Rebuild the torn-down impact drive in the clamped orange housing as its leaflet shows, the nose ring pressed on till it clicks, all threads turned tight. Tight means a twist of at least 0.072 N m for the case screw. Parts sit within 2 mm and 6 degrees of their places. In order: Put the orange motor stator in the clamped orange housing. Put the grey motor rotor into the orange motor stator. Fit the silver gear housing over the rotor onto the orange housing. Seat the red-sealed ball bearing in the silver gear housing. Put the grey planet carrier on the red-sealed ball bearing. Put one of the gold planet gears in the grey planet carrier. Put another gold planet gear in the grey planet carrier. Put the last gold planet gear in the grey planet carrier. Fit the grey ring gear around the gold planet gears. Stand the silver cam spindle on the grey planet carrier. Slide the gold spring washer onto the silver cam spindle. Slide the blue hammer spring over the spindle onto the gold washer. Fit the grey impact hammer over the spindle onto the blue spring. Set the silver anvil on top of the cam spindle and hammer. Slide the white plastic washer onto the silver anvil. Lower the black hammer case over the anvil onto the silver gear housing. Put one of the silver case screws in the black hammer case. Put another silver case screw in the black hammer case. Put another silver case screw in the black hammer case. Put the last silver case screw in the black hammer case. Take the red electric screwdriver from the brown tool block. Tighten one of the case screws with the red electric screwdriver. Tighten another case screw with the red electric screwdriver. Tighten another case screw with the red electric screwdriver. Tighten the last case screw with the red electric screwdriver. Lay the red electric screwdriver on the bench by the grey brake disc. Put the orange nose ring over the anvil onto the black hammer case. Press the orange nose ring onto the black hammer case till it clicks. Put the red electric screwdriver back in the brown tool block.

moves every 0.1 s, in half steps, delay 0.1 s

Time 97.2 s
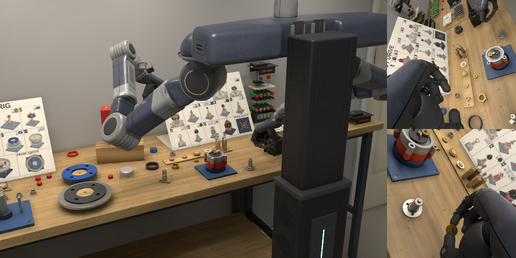C520 R563663636501600499414501550004t518533606i518559608m506544565r490541558l479541553e658593601 L464613615500600500426500432016t517475606i517431607m506456575r490460566l479461559e445607539

R418472472501496502500e445536546
R407490469501494502500m500501499r500501499l500500499e431548545
R407498469501494502500e423548542
R407500469501496502500e417544539
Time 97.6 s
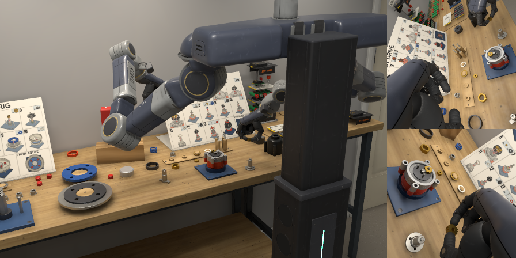C520 R546655631500600500412500548004t518533606i518559608m506544565r490541558l479541552e648599610 L464613616500600500426500432016t517475606i517431607m506456575r490460566l479461559e445607539

R410500470501496502500e414538534
R413500470501496502500e413530529
R417500470501496502500e416524526
R432500476501496502500e430516518
